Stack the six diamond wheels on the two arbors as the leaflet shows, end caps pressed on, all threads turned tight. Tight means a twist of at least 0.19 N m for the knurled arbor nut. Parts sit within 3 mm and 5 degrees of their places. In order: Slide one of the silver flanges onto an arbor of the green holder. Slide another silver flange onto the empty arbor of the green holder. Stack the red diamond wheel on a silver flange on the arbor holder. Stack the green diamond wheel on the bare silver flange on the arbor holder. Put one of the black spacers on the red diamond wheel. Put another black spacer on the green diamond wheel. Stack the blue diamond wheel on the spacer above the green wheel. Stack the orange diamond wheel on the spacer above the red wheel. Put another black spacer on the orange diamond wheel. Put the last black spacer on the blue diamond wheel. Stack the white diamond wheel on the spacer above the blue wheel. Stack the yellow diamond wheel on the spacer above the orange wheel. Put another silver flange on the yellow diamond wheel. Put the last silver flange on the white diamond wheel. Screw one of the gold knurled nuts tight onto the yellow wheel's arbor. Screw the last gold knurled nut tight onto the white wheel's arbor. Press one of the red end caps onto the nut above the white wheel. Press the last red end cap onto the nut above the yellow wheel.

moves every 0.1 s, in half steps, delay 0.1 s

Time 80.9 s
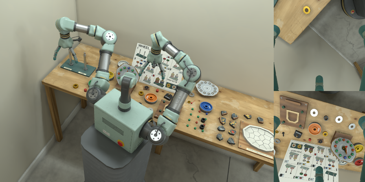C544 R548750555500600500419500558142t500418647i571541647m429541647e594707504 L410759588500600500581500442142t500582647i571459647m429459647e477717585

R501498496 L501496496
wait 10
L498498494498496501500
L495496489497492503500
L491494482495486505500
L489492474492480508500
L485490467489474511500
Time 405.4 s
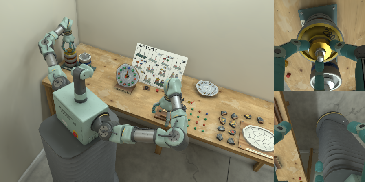C544 R567771485500600500419500441110t500437647i554531647m446531647e569731417 L392807671500600500492500600040t500529647i524486646m477487646e370756605

Li497502500m500500501
L501496497t500492498i492505497m509505496
Lt500484494i483510491m519511490
L501498497500512500500t500481493i480512489m522513488
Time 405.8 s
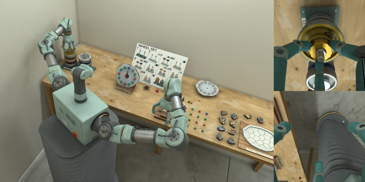C544 R567771485500600500419500441110t500437647i554531647m446531647e569731417 L392807671500600500486500599036t500529646i521488646m479488646e370757605

L501496497500530500500t500483493
L501496497502550499500
L501496497502562499500t500482493i479513488m524512487
L501496497500566500500t500481492i480515487m526512486
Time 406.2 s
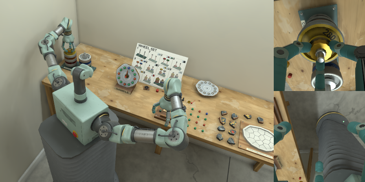C544 R566771485500600500419500441110t500437647i554531647m446531647e569731417 L392807671500600500503500600034t500528646i519487645m478490646e370757605

L503496497500568500500m527511486
L503494497500560500500i482516488m527509486
L501496497500492500500
Li483518488m528508486
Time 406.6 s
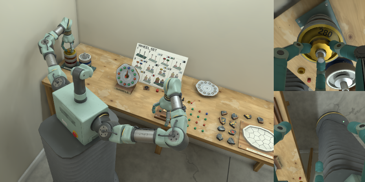C544 R566771485500600500419500441110t500437647i554531647m446531647e569731417 L392807671500600500535500594034t500528646i517485645m477491646e370756604

hold
hold
hold
L498496496500508500500
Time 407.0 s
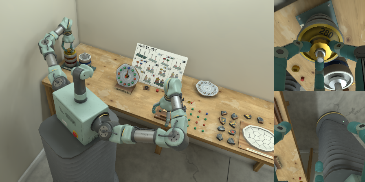C544 R567771485499600500419500441110t500437647i554531647m446531647e569731417 L392807671500600500521500598034t500527646i520487645m480488646e371756605

L498496496500516500500
L498496496500516500500
hold
hold
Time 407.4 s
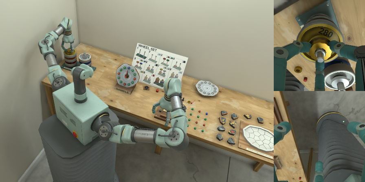C544 R567771485500600500419500441110t500437647i554531647m446531647e569731417 L392807671500600500527500596034t500527646i520487645m479489646e371756605

Li481518487m527508486
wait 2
Lt500490497i490510495m514505494
Lt500499500i500500501m501500500
Lt500502500i501499500m499499500
Lt500503500i503499500m498498500
Lt500503500i504499500m498498500
Lt500503500m498498500
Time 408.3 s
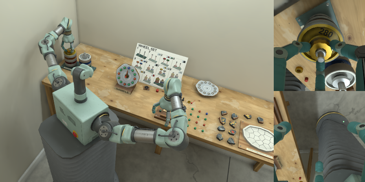C544 R567771485500600500419500441110t500437647i554531647m446531647e569731417 L392807671500600500528500596039t500530646i521485646m476489646e371756605

Lt500501500i502499500
L501496497i504499500m497497500
Li504499500m497497500
Lt500501500i504499501
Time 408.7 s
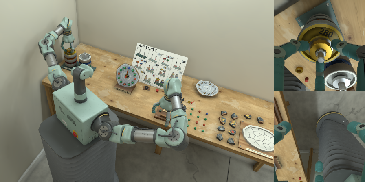C544 R567771485500600500419500441110t500437647i554531647m446531647e569731417 L392807671500600499529500596045t500532646i525484646m474486647e371756605

hold
Lm499499500
Li501500500
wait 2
L500476496
L500454496t500502500i502499500m498499500
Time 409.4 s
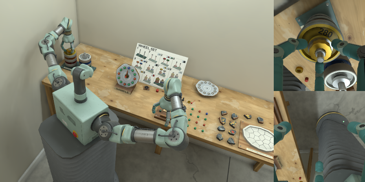C544 R567771485500600500419500441110t500437647i554531647m446531647e569731417 L392807671500600499529500596050t500533646i528483647m471484647e371756605

L500430496
L503420492m499499500
L519426474500496500500
L538440453500492500500
